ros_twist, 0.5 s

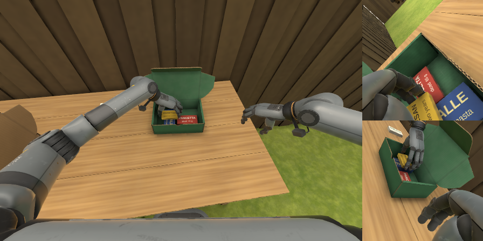R 457 -302 153, 3 4 -100, 70 71 5, 63, tips 17 7 124, 27 87 125, 6 87 125, -16 87 121. L 602 55 55, 9 0 -100, -4 100 0, 81, tips 17 1 124, 28 -96 125, 6 -97 125, -17 -92 121. Base. Head -1 53. Camera 124 -1 640, 60 -1 -80, -1 -100 0

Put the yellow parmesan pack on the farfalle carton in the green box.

right_twist: {linear: {x: 0.000, y: 0.000, z: 0.000}, angular: {x: 0.00, y: 0.00, z: 0.00}}
right_gripper: {position: 0.064}
right_thumb: {thumb_x: 0.000, thumb_y: 0.000, thumb_z: 0.000}
right_index: {index_x: 0.000, index_y: 0.000, index_z: 0.000}
right_middle: {middle_x: 0.000, middle_y: 0.000, middle_z: 0.000}
right_ring: {ring_x: 0.000, ring_y: 0.000, ring_z: 0.000}
left_twist: {linear: {x: 0.000, y: 0.000, z: -0.023}, angular: {x: 0.00, y: 0.15, z: 0.00}}
left_gripper: {position: 0.066}
left_thumb: {thumb_x: 0.000, thumb_y: 0.000, thumb_z: 0.000}
left_index: {index_x: 0.000, index_y: 0.000, index_z: 0.000}
left_middle: {middle_x: 0.000, middle_y: 0.000, middle_z: 0.000}
left_ring: {ring_x: 0.000, ring_y: 0.000, ring_z: 0.000}
cmd_vel: {linear: {x: 0.000, y: 0.000}, angular: {z: 0.000}}
head: {pan: 0.00, tilt: 0.00}
